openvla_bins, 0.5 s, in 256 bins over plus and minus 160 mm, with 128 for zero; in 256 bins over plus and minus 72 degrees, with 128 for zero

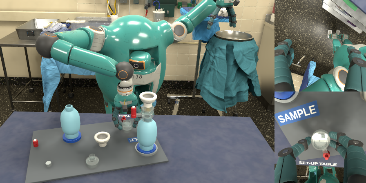R -41 135 1111, 4 90 44, -100 5 -3, 39, tips 0 -29 146, 12 28 147, -12 27 147. L 414 -326 1339, -2 90 43, -90 17 -39, 126, tips 0 75 145, 12 -74 147, -12 -74 147. Base. Camera 647, 1 -90 -44

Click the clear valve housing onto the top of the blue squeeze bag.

127 119 123 128 128 128 42 128 152 116 128 109 120 128 109 120 128 128 128 128 128 128 255 128 128 128 128 128 128 128 128 128 128 128 128
